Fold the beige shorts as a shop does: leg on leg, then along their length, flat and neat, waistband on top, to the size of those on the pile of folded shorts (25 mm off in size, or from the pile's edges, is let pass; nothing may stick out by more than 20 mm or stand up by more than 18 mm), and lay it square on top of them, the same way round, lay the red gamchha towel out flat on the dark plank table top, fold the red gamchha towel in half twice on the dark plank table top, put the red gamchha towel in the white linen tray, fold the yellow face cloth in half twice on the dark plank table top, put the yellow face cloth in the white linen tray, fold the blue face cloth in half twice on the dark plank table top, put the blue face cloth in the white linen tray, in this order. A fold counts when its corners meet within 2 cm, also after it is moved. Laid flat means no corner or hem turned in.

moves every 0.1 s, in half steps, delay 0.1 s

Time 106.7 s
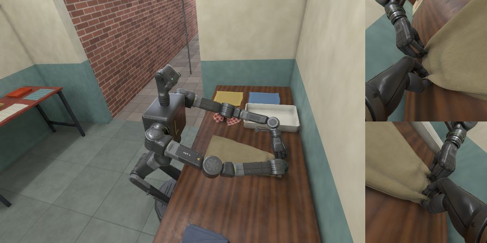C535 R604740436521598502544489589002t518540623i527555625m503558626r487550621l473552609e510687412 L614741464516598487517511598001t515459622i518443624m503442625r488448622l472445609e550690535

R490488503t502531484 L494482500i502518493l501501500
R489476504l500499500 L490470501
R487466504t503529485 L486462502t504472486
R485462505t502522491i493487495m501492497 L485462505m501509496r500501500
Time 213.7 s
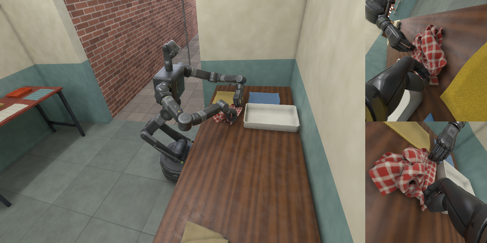C535 R562735568507600494564500577000t513550620i524554625m504556625r487550622l472552610e478687512 L588734618514598487559502581000t516454621i521440625m504442626r487447622l472445610e546698696

R494450500 L489450506
R494452500498496501500i497482492 L487450506502496499500
R494450502498496501500 L485452507500496500500
R491452503498494501500 L485452507500494500500
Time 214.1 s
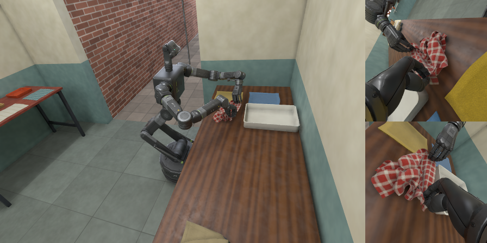C535 R561725568507600494563500578000t512550620i522555625m503556625r487550622l472552610e478683511 L586725619515598488557501582000t516454621i521440625m505442626r487447622l472445610e547695698

R490450501499494498500r500499500l500499500 L484452509501494502500
R487452500497494499500 L482450510503494501500
R487452500497492499500e500474494 L480450511503494501500
R484454501497490499500 L478452511502492499500
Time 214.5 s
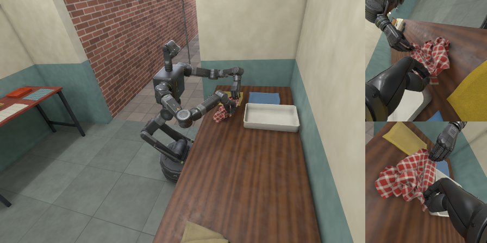C535 R560716568508599493560500580000t512550620i522555625m503556626r487550622l472551610e478680510 L583715620515598489554501584000t515454621i521440625m505442626r487447622l472445610e548692701

R483452499497490499500 L478452516502492499500e502478520
R481454500497490499500 L478454518504492499500
R480454498497490499500 L478454518504490501500
R480464498496492499500 L480462517503490501500
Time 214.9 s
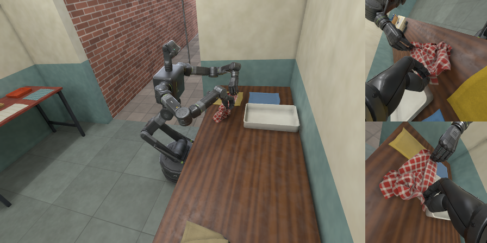C535 R557707569510599493554500584000t512550620i522555625m503556626r487550622l472551610e478675509 L579706622516598491550500586000t515453621i521440625m505441626r487447622l472445610e548689705

R484470497496494501500i498481491 L484468516503492501500
R490484495498496501500 L492482513
hold
hold
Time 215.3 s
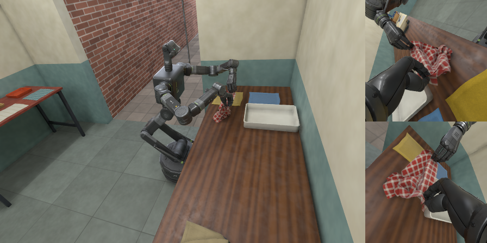C535 R554701569511599493550501587000t511550620i520556626m503557626r487550622l472551610e478672508 L576701624515599493547499588000t515453621i521440626m505440626r487446622l472445610e548686707

R496500495
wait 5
R498498494 L502498506
R497486497 L499486504
R497470497 L494470502
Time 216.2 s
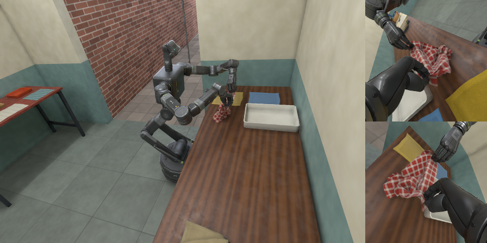C535 R554701569511599493550501587000t511550620i520556626m503558626r487549622l472551610e478672508 L576701624515599493547499588000t515453621i521440626m505440626r487446622l472445610e548686707

R494450500 L487450500
R492438501 L483438499
R486432503 L479430501
R482430504498498501500 L473432502499498498500
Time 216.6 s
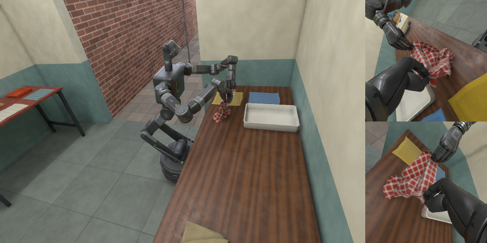C535 R553692569511599492550501587000t511550620i520556625m503557626r487549622l472551610e479669508 L573691623515599493547499588000t515453621i521440626m505441626r487447622l472445610e550683705

R477430506497494499500 L468432504499496498500
R470432506499492496500e494466496 L465434508499494498500
R465434508498490494500 L461432509499492498500
R460434507498488494500 L457432510499490496500e503464509
